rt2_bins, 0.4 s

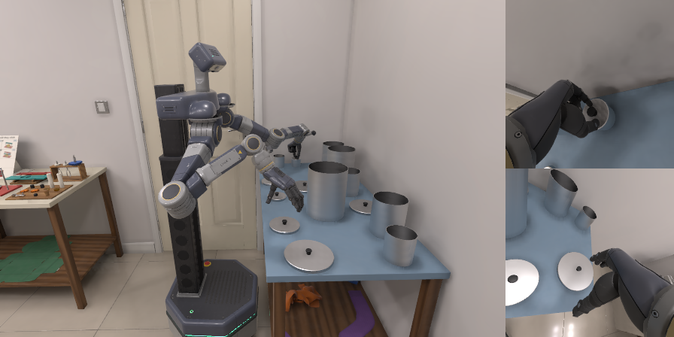R 373 -341 944, 0 0 -100, 94 -34 0, 96, tips 15 -12 123, 21 106 124, 4 106 125, -13 107 122, -28 104 102. L 508 611 833, 4 2 -100, 41 -91 0, 18, tips 14 -23 124, 15 -68 125, 7 -45 65, -10 -41 58, -22 -40 52. Base. Camera 324 -1205 1378, -6 94 -33, 100 6 -3

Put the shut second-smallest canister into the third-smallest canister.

0 128 128 128 128 128 128 0 128 128 128 128 128 128 128 128 128 128 128 128 128 128 128 128 129 132 123 135 128 205 129 125 128 128 129 128 127 128 131 128 128 132 128 128 131 128 128 128
